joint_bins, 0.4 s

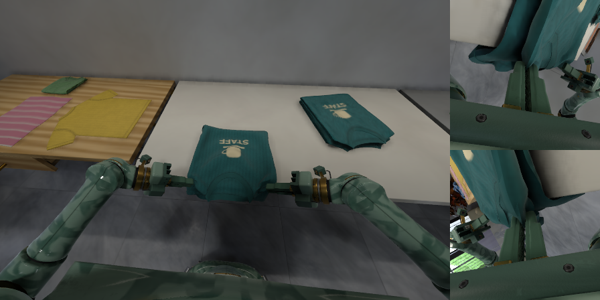R joints 10 50 -24 128 97 -60 -114, 378 -122 39, 21 82 -53, -19 -50 -84, 4. L joints 0 37 -6 128 100 -80 -114, 375 143 40, 23 -81 -54, 18 -51 84, 3. Torso joints 280. Base. Camera 165 6 489, 62 5 -78, 8 -100 0

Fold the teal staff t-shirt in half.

140 134 130 139 132 121 150 2 140 138 128 138 135 126 150 0 127 128 128 128
